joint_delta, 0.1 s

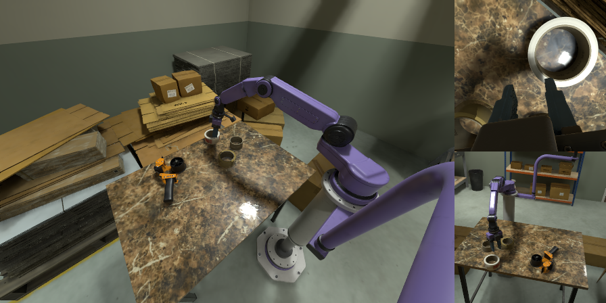R joints 21 -34 71 53 8 48 -39, 658 95 99, 11 13 -99, 73 -68 0, 37. Camera 43 490 678, 55 -43 -71, -62 -78 0

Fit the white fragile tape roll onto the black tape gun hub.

R501499500500502497499500
